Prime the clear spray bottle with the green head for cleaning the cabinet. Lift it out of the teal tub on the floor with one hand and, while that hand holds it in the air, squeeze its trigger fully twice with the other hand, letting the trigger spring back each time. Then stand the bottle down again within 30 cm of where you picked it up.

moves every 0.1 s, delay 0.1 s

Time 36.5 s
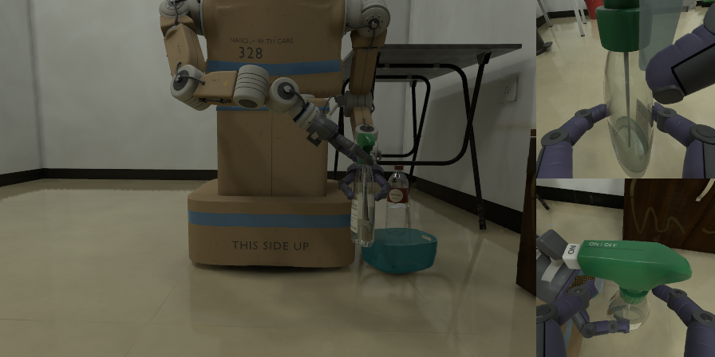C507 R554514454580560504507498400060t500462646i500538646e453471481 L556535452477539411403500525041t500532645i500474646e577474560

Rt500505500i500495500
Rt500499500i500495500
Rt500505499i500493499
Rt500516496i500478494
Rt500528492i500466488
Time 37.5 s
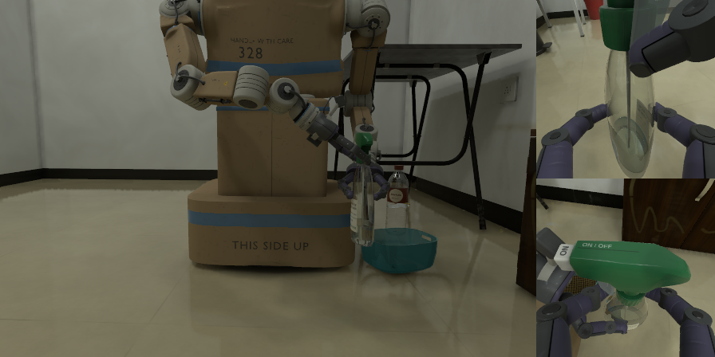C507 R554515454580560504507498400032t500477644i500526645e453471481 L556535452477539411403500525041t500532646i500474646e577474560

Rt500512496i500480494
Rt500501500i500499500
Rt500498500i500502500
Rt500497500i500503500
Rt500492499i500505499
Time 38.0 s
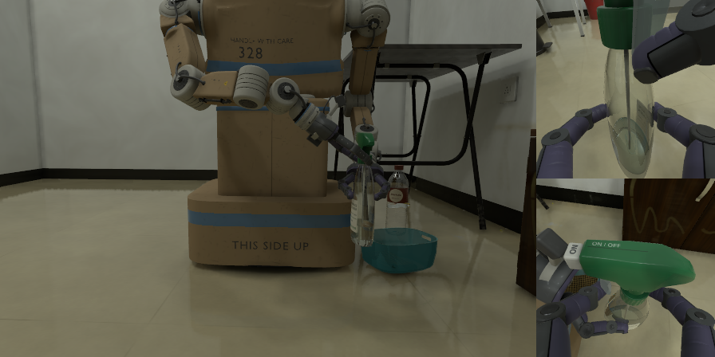C507 R554515454580560504507498400041t500473646i500530646e453471481 L556535452477539411403500525041t500532646i500474646e577474560

Rt500492500i500505500
Rt500492500i500506500
Rt500496501i500503501
Rt500504500i500495500
Rt500505500i500495500
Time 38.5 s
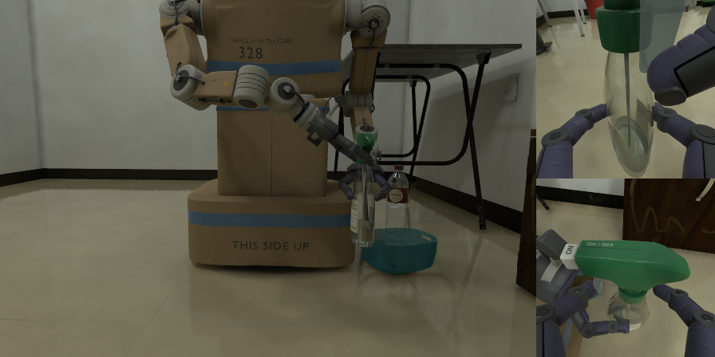C507 R554514454580560504507498400063t500460646i500539646e453471481 L556535452477539411403500525041t500532646i500474647e577474560

Rt500505500i500495500
Rt500505500i500495500
Rt500499500i500495500
Rt500501500i500499500
Rt500511498i500486497
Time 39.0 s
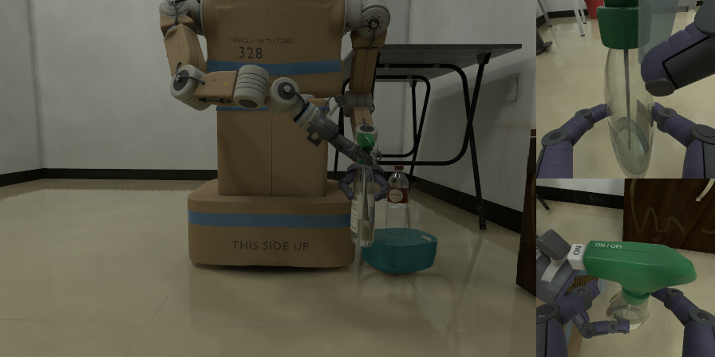C507 R554514454580560504507498400052t500465646i500533646e453471481 L556535452477539411403500525041t500532646i500474647e577474560

Rt500523494i500472491
Rt500529490i500461484
Rt500525491
Rt500524491i500463484
Ri500464485
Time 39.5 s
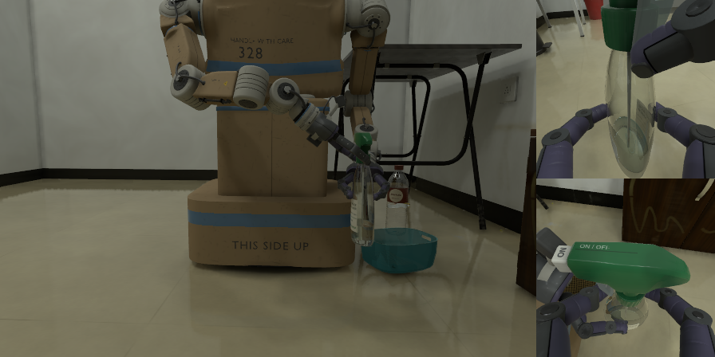C507 R554515453580560504506498400033t500476644i500525644e453471481 L556535452477539411403500526041t500532646i500474646e577474560

hold
Rt500522492
hold
Rt500511497i500480494
Rt500500499i500499500
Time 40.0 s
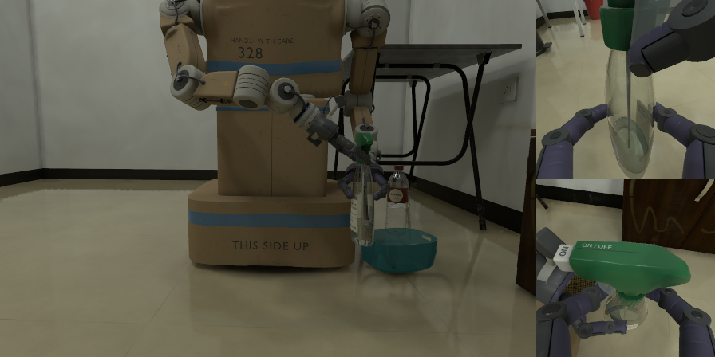C507 R554515453580560504506498400032t500476644i500525645e453471481 L556535452477539411403500526041t500532646i500474646e577474560

Rt500498500i500502500
Rt500497499i500502499
Rt500494499i500504499
Rt500493500i500504500
Rt500493500i500505500
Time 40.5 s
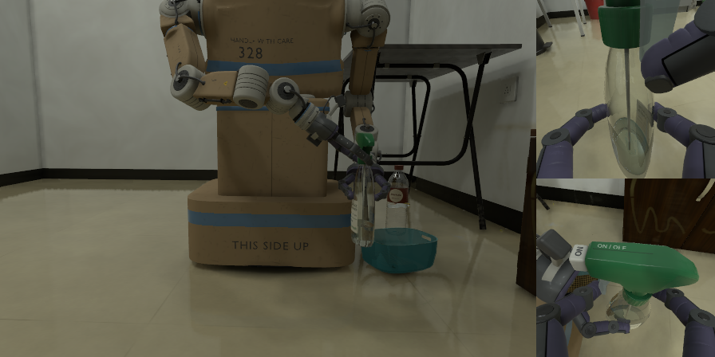C507 R554514454580560504507498400051t500467645i500534646e453471481 L556535452477539411403500525041t500532646i500474647e577474560

Rt500495501
Rt500499501i500502501
hold
R492493500t500498500i500503500
R480483500t500497500i500503500
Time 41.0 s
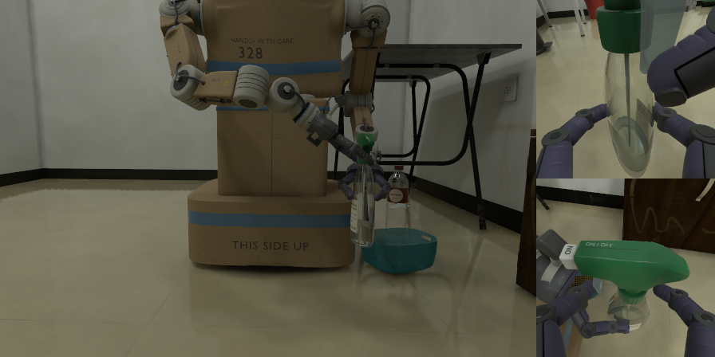C507 R554514454580560504507498400062t500460646i500539647e453471481 L556535452477539411403500525041t500532646i500474647e577474560

R468475499 L505498506499498500500
R462471499e468501494 L515499516499493500500
R461471498 L524500526500490500500
R465472498 L531501533500488500500
R476481499 L535502535500487500500
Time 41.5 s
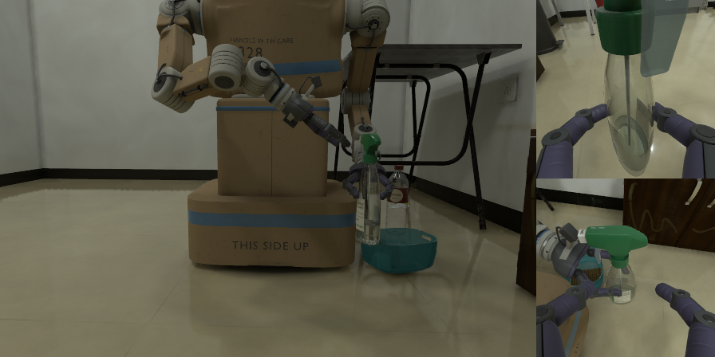C507 R539503453580560504506498400068t500458646i500542647e439472479 L562536458484538409401500517041t500532646i500474647e575470564

R488490500 L537502537500488500500
L538503537500489500500
L538504537500489500500
L538504536500490499500
L538504536500491499500
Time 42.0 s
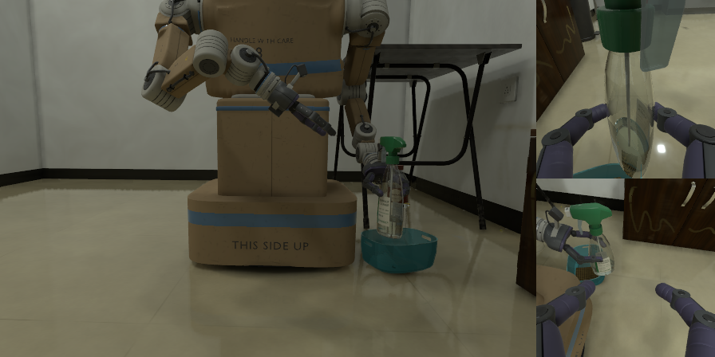C507 R532498453580560504506498400068t500458646i500542647e435472478 L582538477503539408400500496041t500532646i500474647e574462573

L538506536500491500500
L537507535500491500500
L534513533500490500500
L529521527500490500500
L519531518500492499500
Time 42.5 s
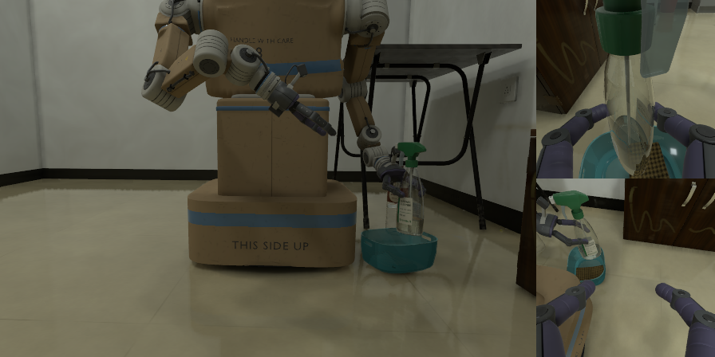C507 R532498453580560504507498400068t500458646i500542647e435472478 L601541494517539409402500482041t500532646i500474647e575459575

L508540508
L502541501
L500535499
L499524500
L500516500
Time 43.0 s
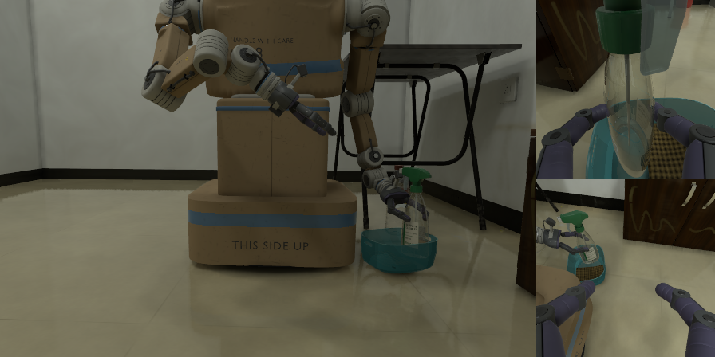C507 R532498453580560504507498400068t500458646i500542647e435472478 L608562501525538411404500473041t500532646i500474647e578474560

L500509500
L500503501
hold
hold
hold
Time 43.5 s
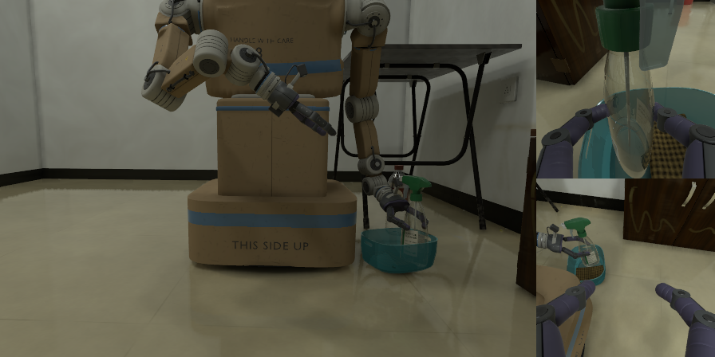C507 R532498453580560504507498400068t500458646i500542647e435472478 L608566501525538411404501473041t500532646i500474647e579478554

L500500501t500491498i500513496
Lt500499500i500501500
Lt500502500i500498500
Lt500504500i500496500
Lt500508500i500490500
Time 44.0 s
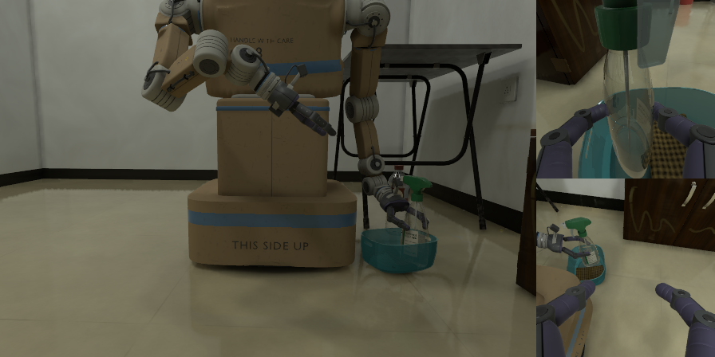C507 R532498453580560504507498400068t500458646i500542647e435472478 L608566501525538411404500473045t500534646i500472647e579478554

Lt500508500i500490500
Lt500503500i500493500
Lt500498500
L498494505t500505500i500491500
L496487513
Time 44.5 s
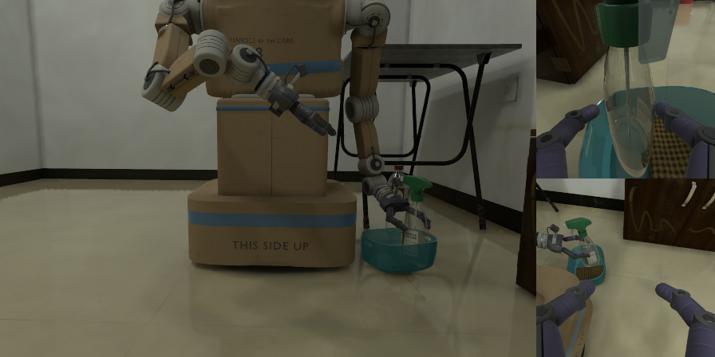C507 R532498453580560504507498400068t500458646i500542647e435472478 L608567501525539411404501473061t500540646i500463647e579478554

L494478521
L492471528
L491466531t500501500
L490463531
L490461531499500500500
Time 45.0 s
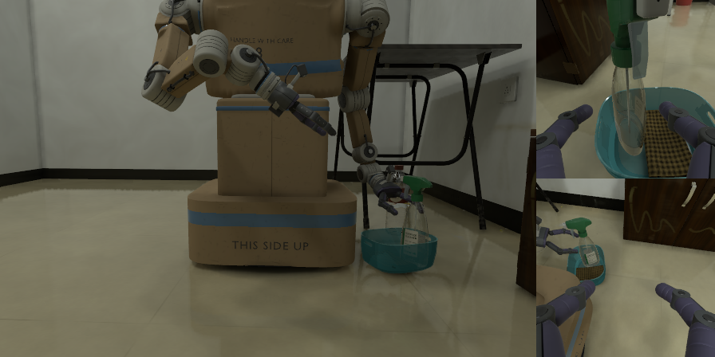C507 R532498453580560504507498400068t500458646i500542647e435472478 L605555512525539411404501473075t500546646i500455647e575467569

L491461529
L492463527
L493468523
L495477516
L498489507
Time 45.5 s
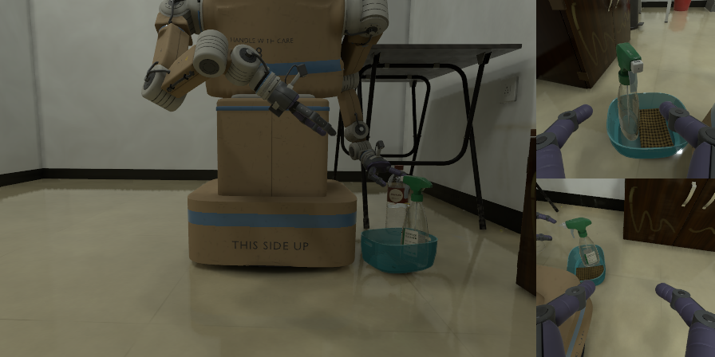C507 R532498453580560504507498400068t500458646i500542647e435472478 L600537527525539412404501473075t500546646i500454647e568448582

L499496502499500500500
L500499500
hold
hold
hold
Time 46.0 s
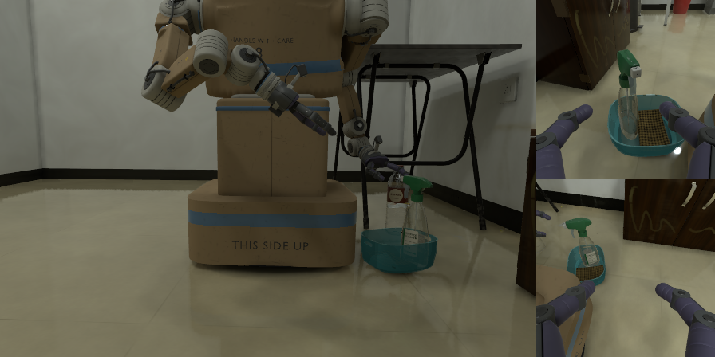C507 R532498453580560504507498400068t500458646i500542647e435472478 L600534528525538411404500473075t500546646i500454647e568446583

hold
hold
hold
hold
hold
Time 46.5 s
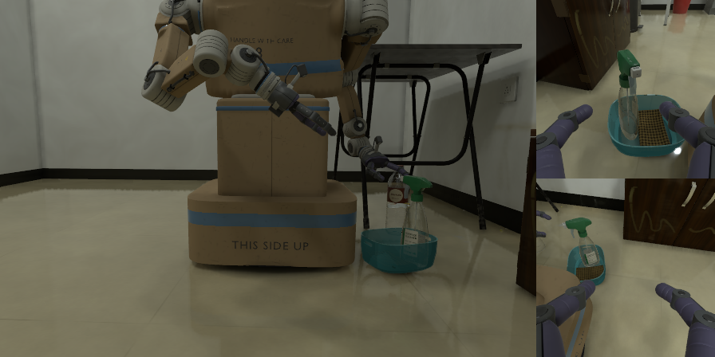C507 R532498453580560504507498400068t500458646i500542647e435472478 L600534528525538411404500473075t500546646i500454647e568446583

hold
hold
hold
hold
hold
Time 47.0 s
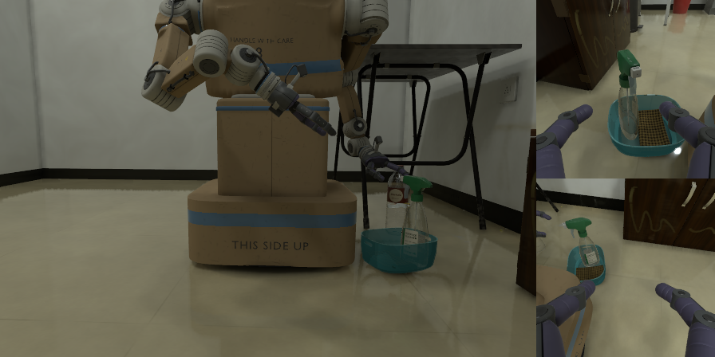C507 R532498453580560504507498400068t500458646i500542647e435472478 L600534528525538411404500473075t500546646i500454647e568446583

done
